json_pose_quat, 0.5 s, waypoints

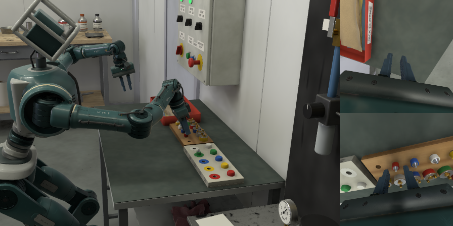R 596 -50 52, 34 0 -94, -1 100 -1, 34. L 402 333 143, 21 1 -98, -98 0 -21, 20. Base. Camera 138 -1499 679, 24 91 -34, 97 -25 1
{"right": {"position": [0.596, -0.050, 0.052], "rotation": [0.170, -0.004, 0.985, -0.003], "gripper": 0.034}, "left": {"position": [0.402, 0.333, 0.143], "rotation": [0.076, -0.703, 0.703, -0.072], "gripper": 0.020}, "base": [0.000, 0.000, 0.000]}

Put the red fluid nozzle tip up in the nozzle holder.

{"right": {"position": [0.596, -0.049, 0.034], "rotation": [0.171, -0.005, 0.985, -0.001]}}
